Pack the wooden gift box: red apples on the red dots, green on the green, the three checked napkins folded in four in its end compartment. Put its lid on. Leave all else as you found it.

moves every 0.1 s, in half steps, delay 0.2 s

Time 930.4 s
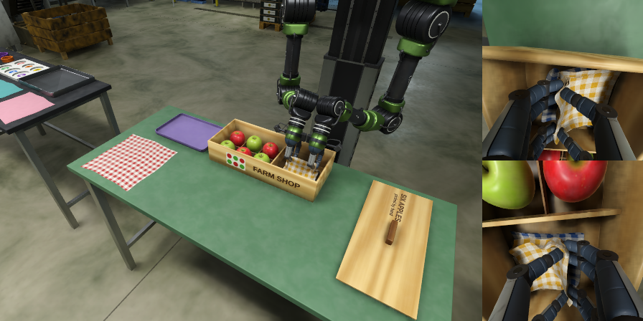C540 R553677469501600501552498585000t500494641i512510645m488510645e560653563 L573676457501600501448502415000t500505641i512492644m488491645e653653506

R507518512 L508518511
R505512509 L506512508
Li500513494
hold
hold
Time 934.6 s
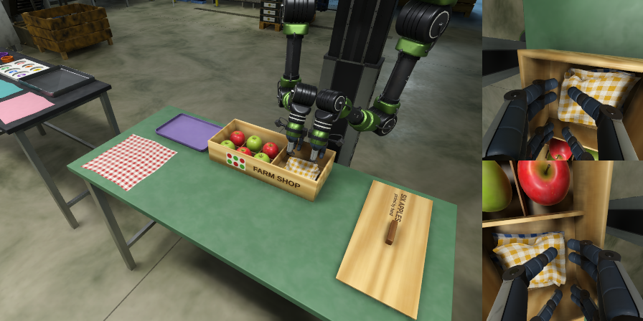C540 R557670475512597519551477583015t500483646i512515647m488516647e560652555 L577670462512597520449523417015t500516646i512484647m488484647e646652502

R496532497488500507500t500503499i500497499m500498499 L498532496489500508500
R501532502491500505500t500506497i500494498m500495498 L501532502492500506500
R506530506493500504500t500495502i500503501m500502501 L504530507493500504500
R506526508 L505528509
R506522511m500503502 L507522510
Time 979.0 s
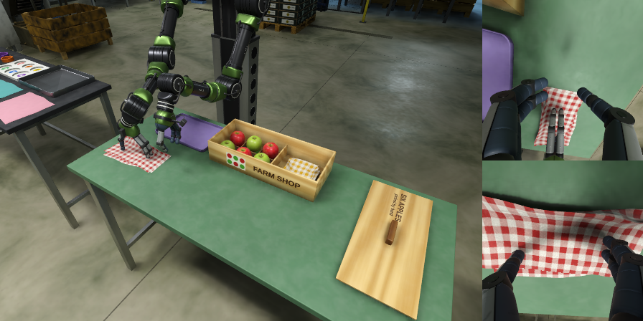C540 R388686492501600499594499466120t500431646i512568647m488568647e413612571 L434663473500600500463500407045t500531646i512470647m488470647e488641554

hold
hold
R500502504
hold
Rt500501500
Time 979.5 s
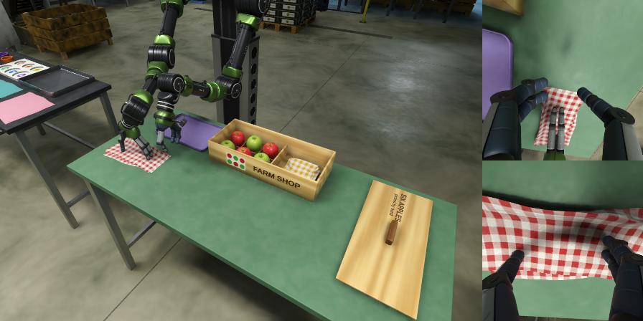C540 R388687492501600499594499466121t500430646i512568647m488568647e413611570 L434663473500600500463500407045t500531646i512470647m488470647e488641554

R500502504501498497500
R500502504501494497500
R500502504500488500500i500500499
R500502504500482500500
R500502504499478498500
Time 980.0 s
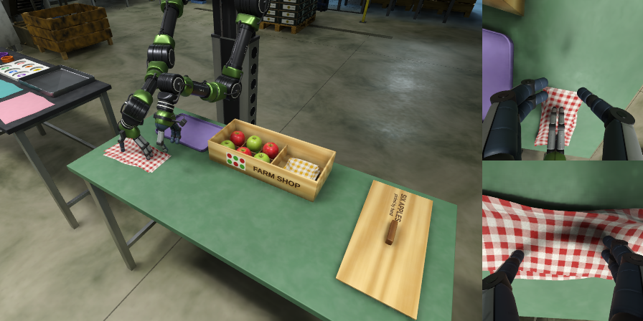C540 R388687491501600500595499468121t500430645i512568647m488568647e413611570 L434663473500600500463500407045t500531646i512470647m488470647e488641554

R499500503499474498500t500502500
R497502504500472500500i500500501
R498502501500470500500
R497502499500468500500t500501501
R497500499499468498500i500499500m500499500
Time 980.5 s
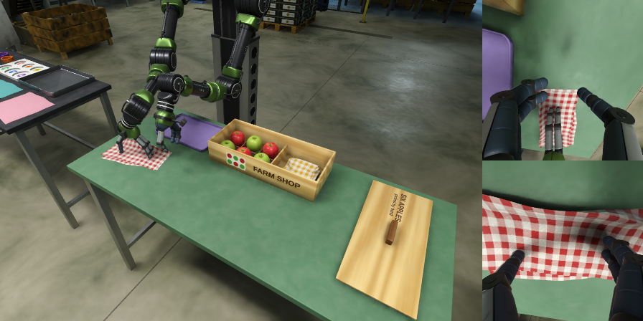C540 R388687491501600500599499483120t500431645i512568646m488568647e413616574 L434663473500600500463500407045t500531646i512470647m488470647e488641554

R496502500499466498500
R496502500500464500500
R496502497500464500500
R495502496500462500500
R495502496499462498500
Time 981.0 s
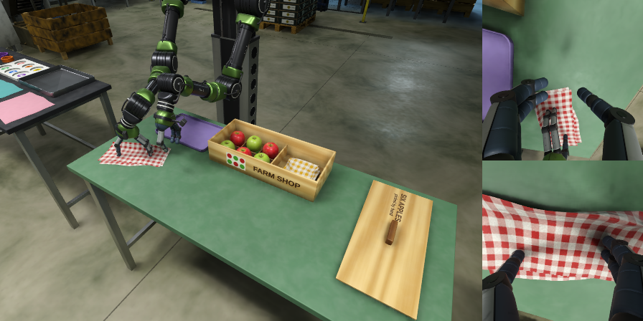C540 R387687490501600500599499510119t500431646i512568647m488568647e413621578 L434663473500600500463500407045t500531646i512470647m488470647e488641554

R495502496499462498500
R494502497501462497500
R494502497502460499500
R495502496500460500500
R496502497500460500500
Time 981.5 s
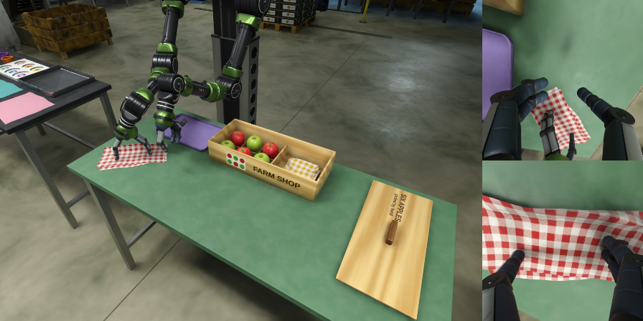C540 R386687489501600500593499538119t500431646i512568647m488568647e413624581 L434663473500600500463500407045t500531646i512470647m488470647e488641554

R496502497499462498500
R496502497501462497500t500501500
R496502497501462497500t500500501
R497502499502464499500t500500501
R498502501500464500500t500501500
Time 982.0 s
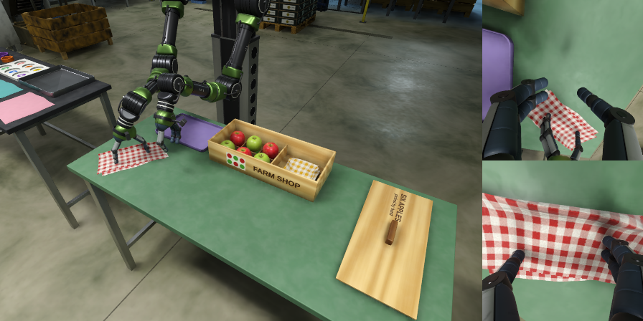C540 R385687487501600501578499563119t500431646i512568647m488568647e411627584 L434663473500600500463500407045t500531646i512470647m488470647e488641554

R499502503500466500500t500501500
R499502503501466497500
R499502503501468497500t500501500
R500502504502470499500
R502502504500474500500
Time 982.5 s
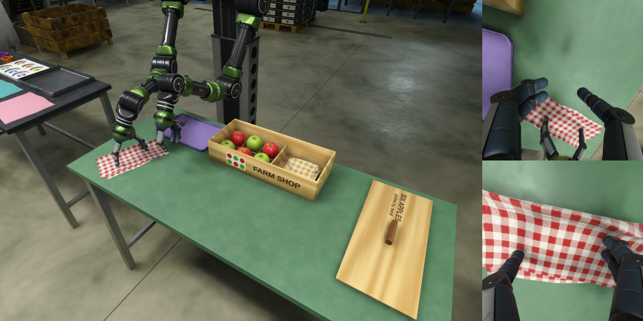C540 R385687487500600501559499581120t500430646i512568647m488568647e410629586 L434663473500600500463500407045t500531646i512470647m488470647e488641554

R502502504500476500500
R502502504500478500500 L501498502
R499502503502480499500
R499502503502486499500
Rt500501501
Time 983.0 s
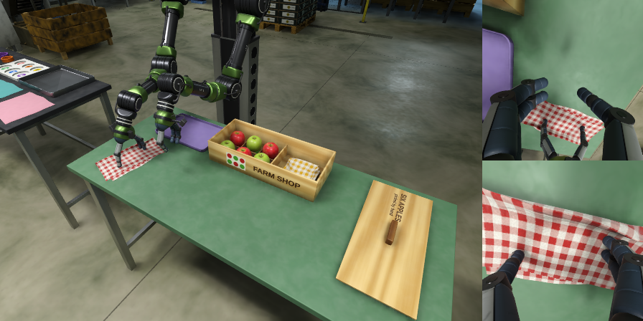C540 R385687487500600501543499590120t500431645i512568647m488568647e409630587 L434663473500600500463500407045t500531646i512470647m488470647e488641554

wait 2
R502502504t500501500
hold
R502498504 L493500504
R502494504 L487502505500502500500
R502488504 L476504506500504500500
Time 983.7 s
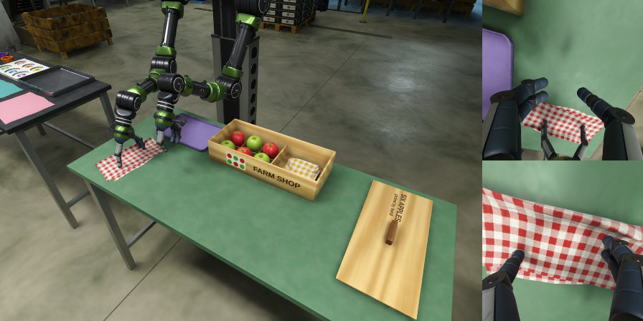C540 R384687487500600501539499592120t500431646i512568647m488568647e408630588 L434663473500600500463500407045t500531646i512470647m488470647e488641554

R502480504t500503500i500497500m500497500 L470504507500506500500
R502476504t500509502i500493502m500493502 L465506507500506500500
R499474503t500517503i500487503m500487503 L464506508500506500500
R500476504t500501500i500499500m500500499 L463506506500506500500
R499476503500502500500t500504500i500496500m500497500 L464506508500506500500
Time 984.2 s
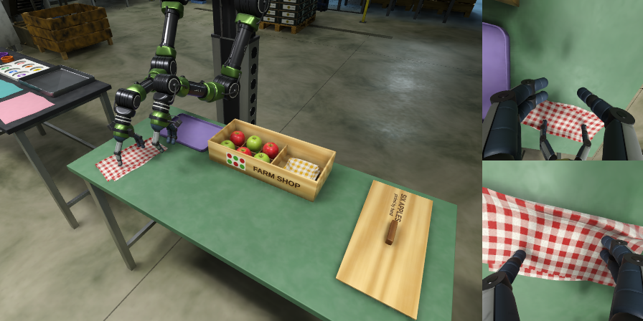C540 R385685487500600501539499592113t500435646i512565647m488565647e409630588 L429664474500600500460500408045t500531646i512470647m488470647e485640554

R497480504500504500500t500496498i500503498m500503498 L464506508500506500500
R495484507500506500500t500500499i500499499m500498499 L465506507500506500500
R491488509500508500500t500501499i500499499m500498499 L464506505500506500500
R490492512500510500500i500497499m500496499 L464506508502508499500
R489496510500510500500t500503500i500496500m500496500 L464506508
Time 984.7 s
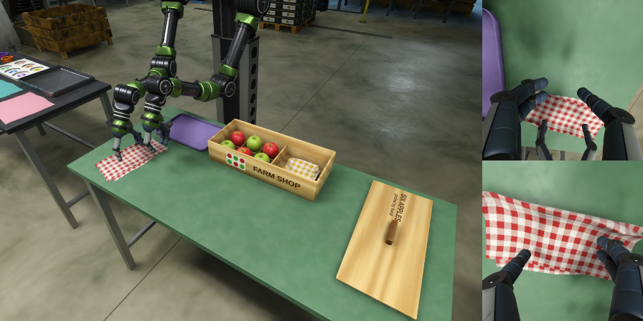C540 R384680487500600501541499591102t500440646i512560647m488560647e408630588 L420666475501600500456501410045t500531646i512470647m488470647e482638553

R491496509500510500500t500503500i500496500m500495500 L465506507500506500500
R491496509500510500500t500503499i500495500m500495500 L465506507500506500500
R492496511500512500500t500507499m500495500 L465508507500508500500
R490496512500512500500t500504500i500495500m500495500 L465510507501508502500
R490496512500510500500t500505500i500495500m500495500 L467510506501508502500
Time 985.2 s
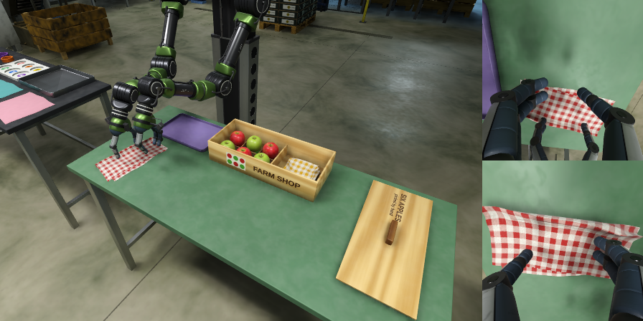C540 R382679489501600501548499588092t500445646i512554647m488554647e408631589 L412668476501600501452502412045t500531646i512470647m488470647e477636552

R491496509500510500500t500505500i500495500m500495500 L467510506500506500500
R491496509500510500500t500505500i500495500m500495500 L470512507500508500500
R491496509500510500500t500505500i500495500m500495500 L472514506500508500500
R490496512500510500500t500505500i500495500m500495500 L473516505500508500500
R490496512500512500500t500505500i500495500m500495500 L473516505500508500500
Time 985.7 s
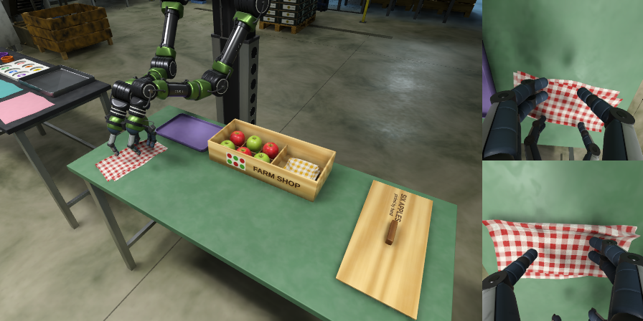C540 R380679491501600501554498584078t500452645i512548647m488547646e408631589 L406670477501600502447502415045t500531646i512470647m488470647e474633551

R490498512500512500500t500505500i500495500m500495500 L475516504498508501500
R491500509500510500500t500505500i500495500m500495500 L475518504499508503500
R493502508500508500500t500505500i500495500m500495500 L475518504501508502500
R496506505t500505500i500495500m500495500 L477518503500506500500
R497508504t500505500i500495500m500495500 L479518502500506500500
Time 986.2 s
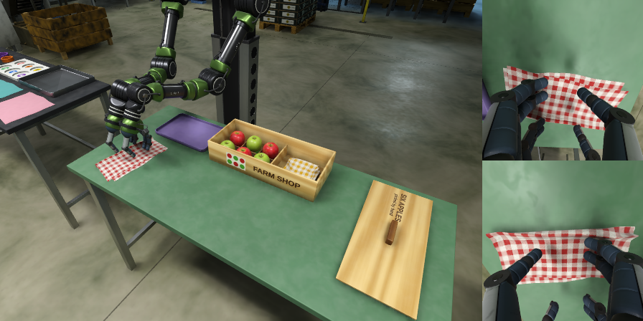C540 R378679493501600501561498579063t500460645i512540647m488539646e407632590 L399675478501600502442502419045t500531646i512470647m488470647e471631550

R499510503t500505500i500495500m500495500 L486522503
R502508504t500504500i500495500m500495500 L490520503498504501500
R502508504i500498500m500498500 L496518502
R503506501t500509498i500493499m500493499 L499516503
R501504502t500501500i500498500m500498500 L501510502
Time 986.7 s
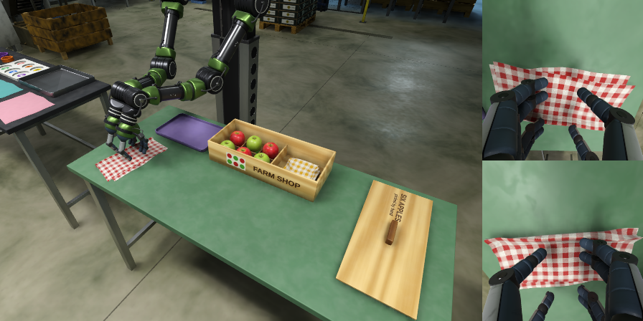C540 R377681493501600501563498578048t500467646i512533647m488532647e407632591 L394679478502600502438502421045t500531646i512470647m488470647e469630549

Rt500505499i500495499m500495499
Rt500497501i500501501m500502501
Ri500501500
hold
Rm500501500
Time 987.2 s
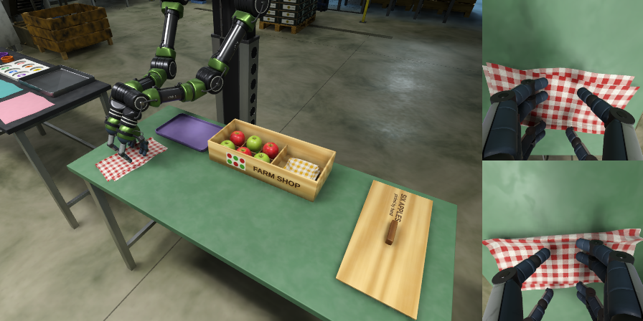C540 R377682493501600501563498578039t500472645i512528646m488528646e407632591 L394682478501600501438502422045t500531646i512470647m488470647e469630550

R503504501 L501502502
R503508501 L502508504
R501514502 L502514504
R502516504 L502516504
R502516504 L502516504
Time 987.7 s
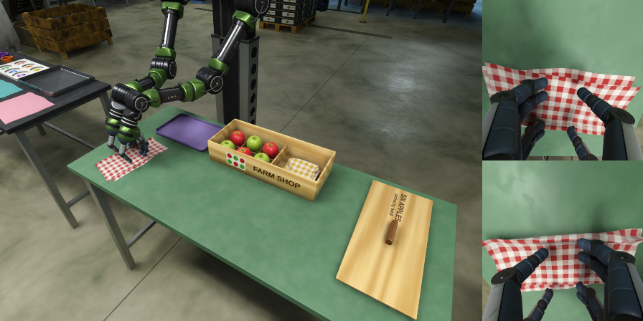C540 R377683493501600501563498578043t500469646i512530646m488530647e407632591 L394683478501600501438502422045t500531646i512470647m488470647e469630550

R501512502 L501514502
R501510502 L501512502
R501510502 L501508502
R501508502 L501506502
R501508502 L501506502
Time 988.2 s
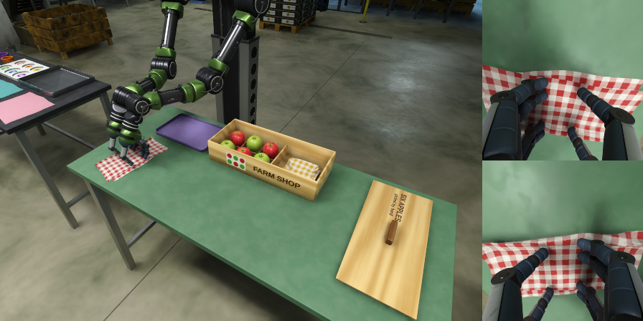C540 R377686493501600501563498578043t500469646i512530646m488530647e407632591 L394686479501600501438502422045t500531646i512470647m488470647e469630550

hold
Rt500502500i500497500m500497500 Lt500497500i500503500m500502500
R502506504502502499500t500506499i500495500m500494499 Lt500492499i500506499m500506499
Rt500514496i500490498m500489497 L501504502502500499500t500484496i500512497m500512497
Rt500522493i500484496m500483495 Lt500477492i500518495m500519495
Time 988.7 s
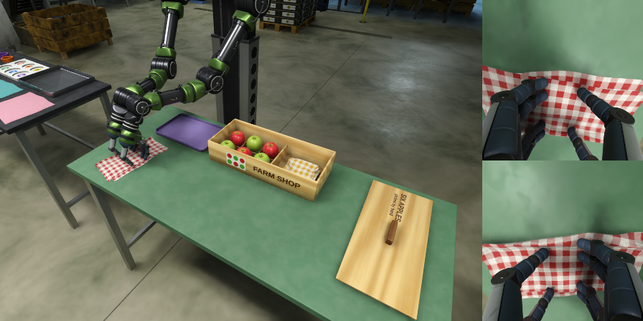C540 R377687493501600501563499578043t500470645i512530646m488530647e407632591 L394687479501600501438501422044t500531645i512470647m488470647e469630550

R502504504502500499500t500522492i500483495m500482495 Lt500479492i500518495m500518495
Ri500486496m500486496 Lt500486495i500513497m500513497
Rt500507499i500492499m500492499 Lt500496501i500506500m500506500
Rt500500503i500498501m500498501 L501498502502500499500t500502504i500500502m500501502
R501498502502500499500t500499503 Lt500504504i500499502m500500502
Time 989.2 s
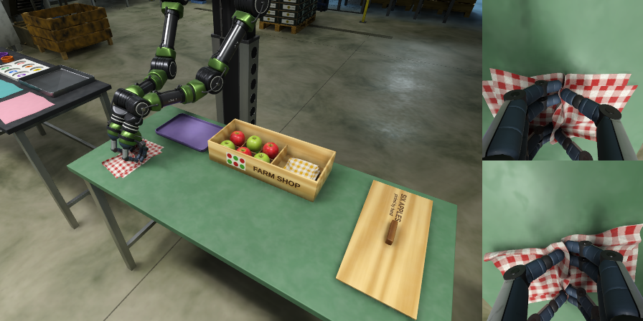C540 R377688493501600502564498577000t500494638i512511642m488510642e407632591 L394688479502600502438502422000t500505638i512491642m488491642e469630550

Rt500499502i500499501m500499501 Li500499502
Rt500500501i500498501m500498501 Lt500503502m500499501
Rt500502500i500498500m500498500 Lt500503502i500499501
R501502502502500499500t500504499i500496499m500495499 L503500501502500499500t500500501i500500501m500500501
Rt500512495i500490496m500489496 Lt500493497i500506498m500506498
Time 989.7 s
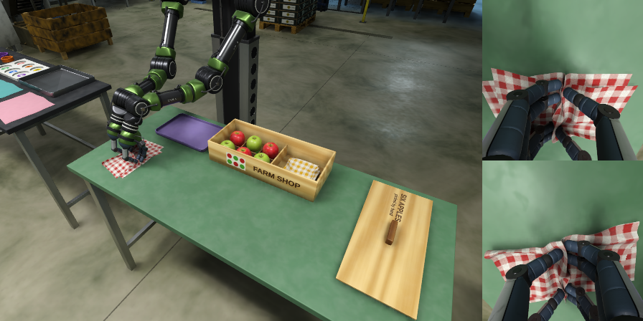C540 R377688493502600503564497577000t500492642i512510644m488509644e407632590 L394688479502600503438503422002t500509643i512490645m488490645e468629549

R501502502502500499500t500515493i500487495m500487495 L501502502504500498500t500485493i500513495m500513495
R501502502502500499500t500515492 L501502502t500483491i500514494m500515494
Ri500486494m500486494 Lm500514494
hold
hold
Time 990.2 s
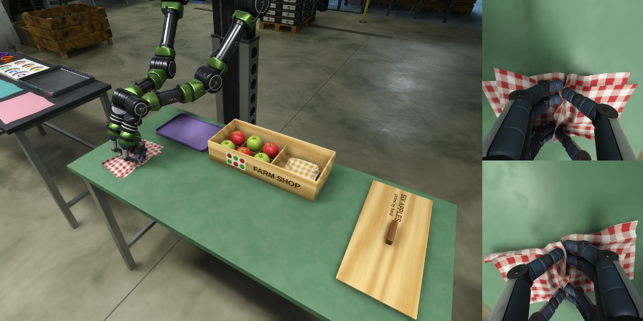C540 R377688493503600504564495577000t500493642i512510644m488509644e407631589 L394688479503600504438505422000t500507642i512493644m488493644e468628548

hold
L508498507498500501500t500486493i500511495m500512495
L511498512t500495498i500504499m500504498
L510496511t500505502i500496501m500496501
Lt500511503i500491502m500490502
L505496504t500512503i500490502m500489502
Rt500515492 L506498506498500501500t500511503
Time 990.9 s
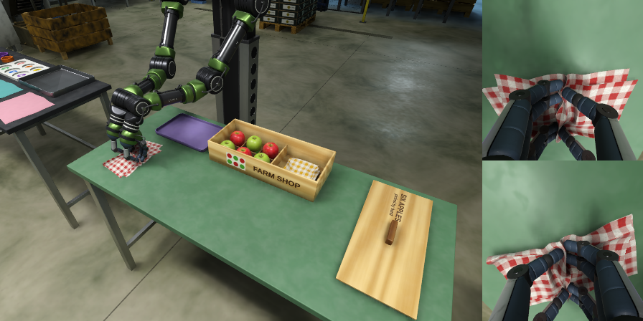C540 R377688493503600504564495577000t500493642i512510644m488509644e407631589 L395688480502600504438504422000t500507642i512493644m488493645e469630550

Lt500511502i500495501m500495501
L505500509498500501500t500511501i500495500m500496500
L505502509t500510501
L505502509t500509501i500495500m500496500
L506502506
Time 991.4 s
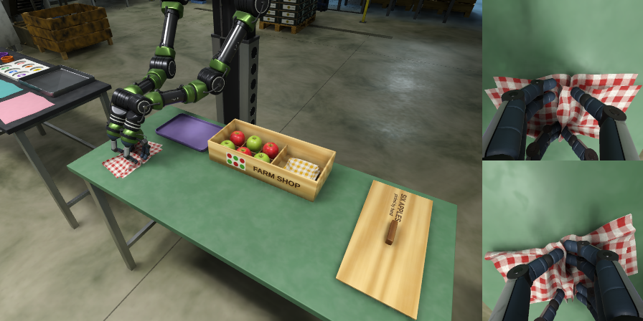C540 R377688493503600504564495577000t500493642i512510644m488509644e407631589 L396687481502600503438503422024t500522646i512481647m488481647e470631551

L506502506500500500500t500505500m500497500
Lt500503500
L502502504t500501500m500499500
L501502502500500500500i500501500m500502500
Lt500491498i500507498m500507498
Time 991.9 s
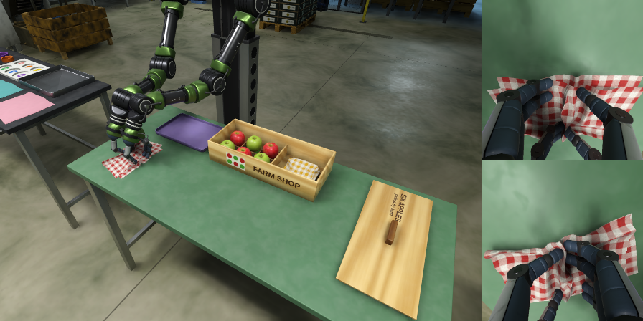C540 R377688493503600504564495577000t500493642i512510644m488509644e407631589 L397687482501600502438502422036t500530646i512477647m488477647e472633552

Lt500483495i500512496m500513496
Lt500481494i500514496m500514496
Lt500490497i500508498m500508498
Lt500498501i500503501m500503501
Lt500503503i500499502m500499502
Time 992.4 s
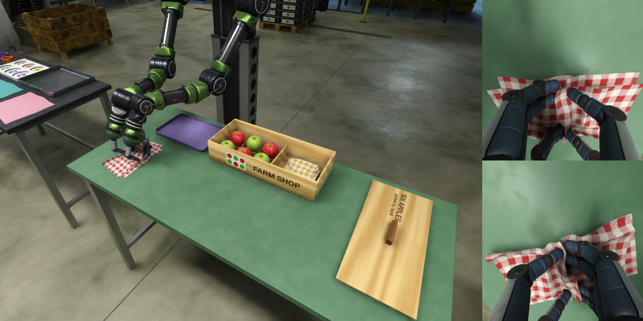C540 R377688493503600504564495577000t500493642i512510644m488509644e407631589 L397687482502600502438503422007t500513641i512489643m488489643e472633552

Lt500504503
Li500499501m500499501
Lt500502501i500499501m500499501
Lt500502501i500499501
Lt500503501i500499501m500499501
L501500502
L501504502
L501506502
L501508502t500502501
Lm500499500
Li500499500
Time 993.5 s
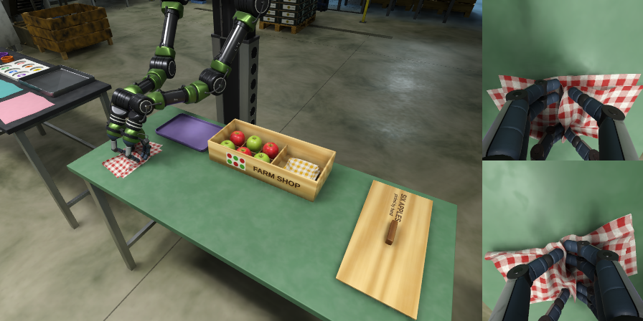C540 R377688493503600504564495577000t500493642i512510644m488509644e407631589 L397687482501600502438502422012t500517644i512488646m488488646e472633552

L501508502t500503501i500498500m500498500
L500508500t500502502i500497501m500497501
L499508498i500496501m500496501
L496508497t500501502i500499501m500499501
L496508497t500499500i500503500m500503500
L498508496t500493497i500508497m500509497
L499508498t500486494i500514495m500514495
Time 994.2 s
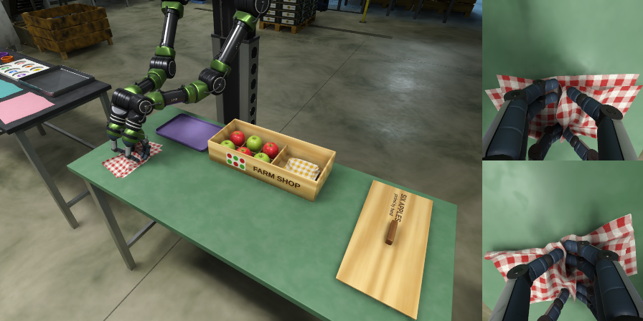C540 R377688494503600504564495577000t500493642i512510644m488509644e407631589 L396687481501600502438502422012t500514644i512485646m488485646e471632552

L499506498t500481491i500516493m500517493
hold
Li500512495m500513495
Lt500486493
hold
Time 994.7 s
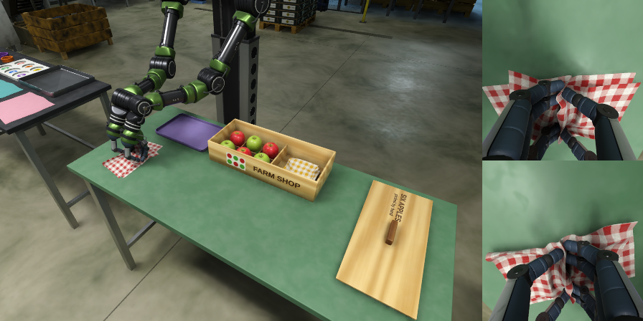C540 R377688493503600504564495577000t500493642i512510644m488509644e407631589 L395688480501600502438502422000t500507641i512494643m488494644e470631551

Li500512495
Lt500485492m500513494
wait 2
R501500502 L503498501
R501496502 L503494501
R501494502t500510496i500491497m500491497 L501490502t500490496i500507497m500507497
R501490502t500497501i500501500m500502500 L501490502t500502501i500497501m500497501
R502490504t500489503i500507502m500508502 L501490502t500511503i500488502m500488502
R502490504t500488504i500508502m500509502 L501490502t500511504i500489503
R501492502t500487503i500510502m500511502 L501490502t500513503i500488502m500487502
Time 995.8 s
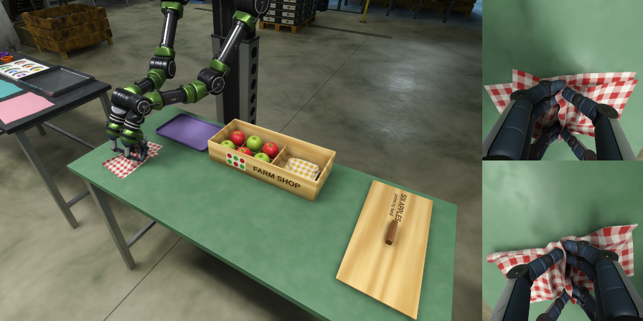C540 R377687493503600504564495577001t500492642i512510645m488509645e407631589 L395687480502600502438503422000t500508642i512493644m488493645e470631551

R500492500t500494501i500505501m500506501 L501492502t500506501i500494501m500494501
R497492499498500501500t500494500i500506500m500507500 L501492502t500506500i500494500m500494500
R497492499t500497500m500503500 L501492502
R497494499t500494500i500506500m500506500 Lt500504500i500495500m500495500
R499494498498500501500t500497500i500504500m500503500 L501494502t500503500i500496500
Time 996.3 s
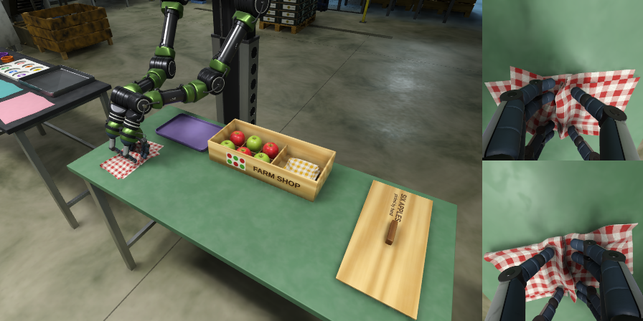C540 R377685493503600504564495577027t500477646i512521647m488522647e407631589 L395685480501600502438503422026t500522646i512480647m488480646e470631551

R499494498t500494500i500506500m500506500 L499494503t500504500i500496500m500496500
R499494498498500501500t500497500i500503500m500503500 Lt500504500i500496500m500496500
Rt500494500i500506500m500506500 Lt500504500i500496500m500496500
R500498500498500501500t500497500i500503500m500503500 L501498502498500501500t500503500i500496500m500496500
R499500498t500494500i500507500m500507500 Lt500504500i500496500m500496500
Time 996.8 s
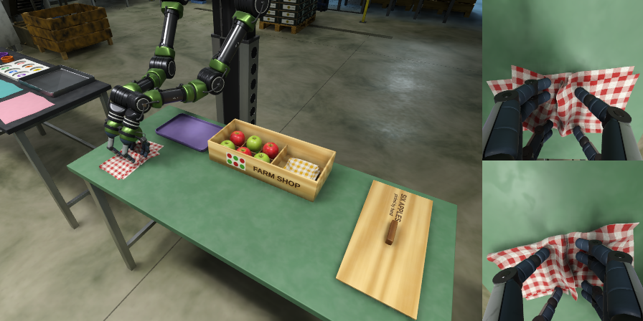C540 R376684492502600503564497577040t500471646i512528647m488528647e407631589 L395684480501600502438503422037t500528646i512474647m488474646e470631551

R499500498498500501500t500497500i500503500m500503500 L501500502i500496500m500496500
R497500499t500493500i500507500m500507500 Lt500504500i500496500m500496500
R498502501498500501500 L501502502
L501502502
R501504502 L501504502
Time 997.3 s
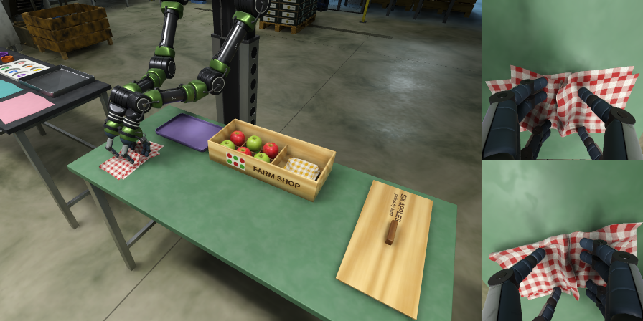C540 R376685492502600502564498577055t500463646i512535647m488535647e406631589 L395684480501600501438502422048t500533646i512468647m488468646e470631551

R501506502 L501506502
R501510502 L501510502
R501510502 L501510502
R501508502 L501510502
R501506502
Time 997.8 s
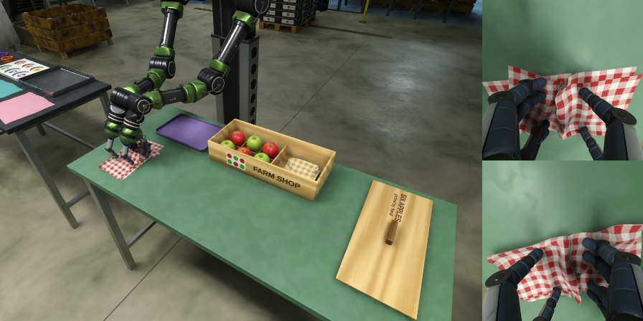C540 R376686492501600501564498577060t500461646i512538647m488538647e406631589 L395686480501600501438502422050t500534646i512467647m488467646e470631551

hold
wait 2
Lt500503500i500497500m500497500
Rt500498500i500502500m500502500 Lt500505500i500496500m500496500
R502502504 L504500503t500507500i500495500m500495500
Rt500495500i500503500m500503500 Lt500507500
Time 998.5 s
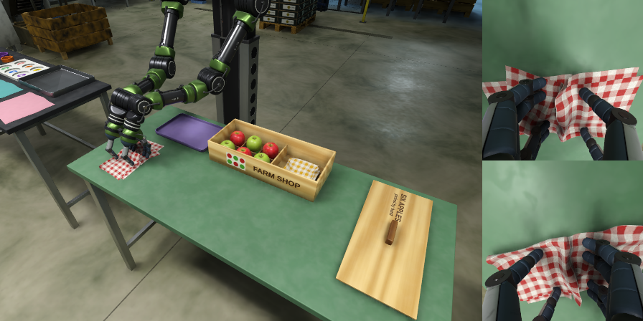C540 R375687492501600501564499577060t500461646i512538647m488538647e406631589 L395687480501600501438501422050t500534646i512467647m488467646e470631551

L504500503t500508500i500496500m500496500
Rt500496500 L502500504t500507500i500496500m500496500
Rt500497500 L503500505t500508500i500495500m500495500
Rt500496500i500502500m500502500 Lt500507500i500495500m500495500
R502502504500500500500 Lt500507499i500495500m500495500
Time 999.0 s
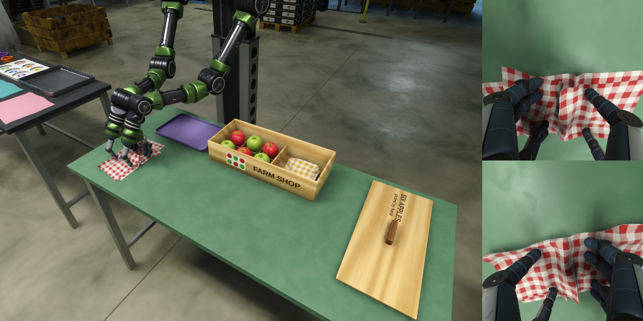C540 R376687492501600501564499577066t500458645i512541647m488541647e407631589 L395687481501600501438502422066t500544645i512461647m488461646e470632552

Rt500495500i500503500m500503500 L502500504t500507499i500494500m500494500
hold
Ri500503500m500503500 Lt500502500i500494500m500495500
L502498504498500501500t500499501i500494500m500496500
Rt500498500i500504500m500504500 L505498504t500500501i500492500m500495500
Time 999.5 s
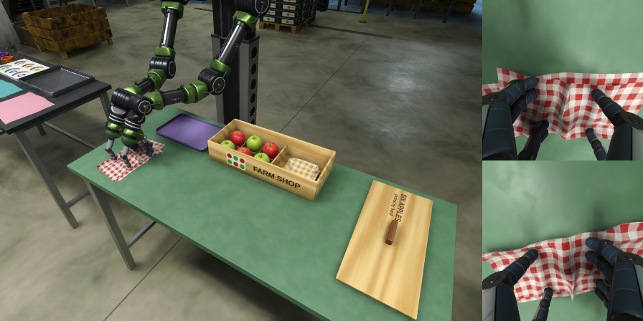C540 R376687492501600501564499577073t500453645i512543647m488543647e407631589 L396687481501600501438502422084t500554645i512454647m488453646e471632552

Lm500496500
Ri500503500m500503500 Li500498500
Ri500502500
Rt500498501i500503500m500503500 Lt500503500i500498500m500497500
Ri500503500 L502500504i500498500m500497500
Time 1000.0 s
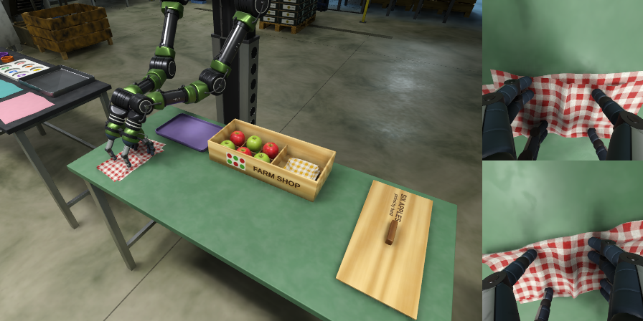C540 R376687492501600501564499577078t500451645i512547647m488547647e407631589 L396687482501600501438501422091t500554645i512446647m488448647e471633553

Ri500502500 Lt500502500
Ri500499500m500499500
Rt500506500i500495500m500495500
Rt500513499i500490500m500490500
Rt500519498i500486499m500486499 Lt500503500i500497500m500496500
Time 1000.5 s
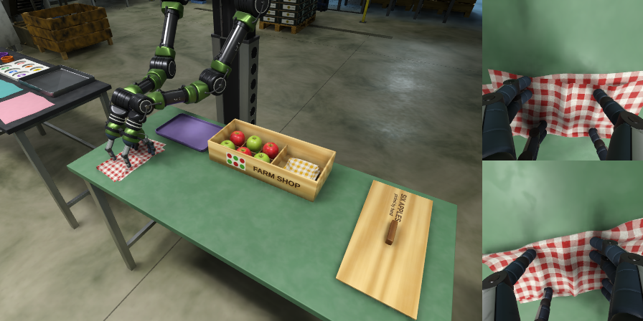C540 R376687492501600501564499577081t500450646i512549647m488549647e407631590 L396687482501600501438501422095t500557645i512444647m488445647e472633553

Rt500514498 Lt500504500
Rt500509499i500491499m500491499 L502498504t500504500i500498500m500496500
Rt500505500i500493500m500493500 Lm500497500
Rt500502500i500496500m500495500 Lt500504500i500497500m500496500
Rt500497501i500502501m500502501 Lt500504500m500498500
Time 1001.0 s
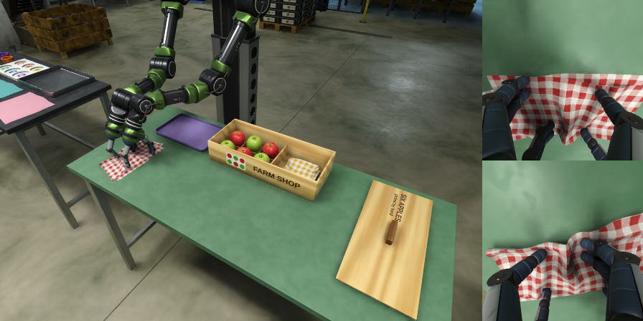C540 R376687492501600501564499577048t500468644i512533646m488534646e407631589 L396687482501600501438501422102t500560646i512442647m488441647e472633553

R502500504t500487502i500512501m500512501
Rt500482502i500517501m500517501
Rt500483500i500515500m500516500 L501500502
Rt500486500m500509500 Lt500494501i500504500m500504500
Rt500490499 Lt500488502i500508501m500508501
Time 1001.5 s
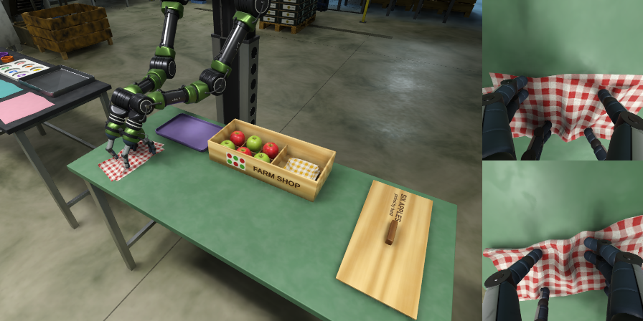C540 R376687492501600501564499577070t500457646i512543647m488544647e407631590 L396687482501600501438501422108t500564646i512439647m488439647e472633553

Lt500485502i500510501m500510501
Rt500495499i500502500m500502499 L504500503t500489501
Rm500503500 Lt500497500i500501500m500501500
Rt500499500i500502500 Lt500507499i500493499m500493499
Rm500502500 Lt500512499i500488499m500489499
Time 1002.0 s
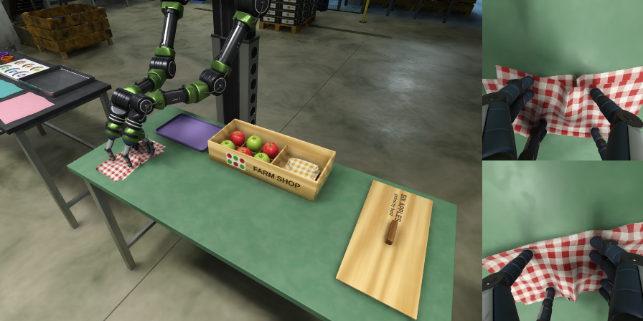C540 R376687492501600501564499577087t500445645i512549646m488549647e407631589 L396687482500600500438500422087t500552647i512448648m488448648e472633553

Rt500501501i500502500 Lt500512498m500490499
Rt500502501i500502500 Lt500510498
Rt500503501 Lt500509499i500496500m500495500
Rt500504500i500497500m500498500 Lt500507499i500497500
Rt500510500i500492500m500493500 L502498504m500498500
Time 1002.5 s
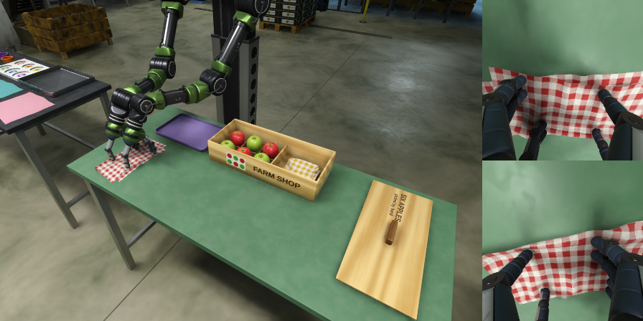C540 R376687492501600501564499577089t500444645i512551647m488551647e407631589 L397687482501600501438501422112t500566645i512437647m488437647e472634553

Rt500515500i500488500m500489500
Rt500513500i500490500m500490500 Lt500502500i500497500m500498500
Rt500505500i500497500m500497500 Lt500500501
Rt500495500i500507500m500506500 Lt500498501m500498500
Rt500489500i500512500m500511500 L502498504
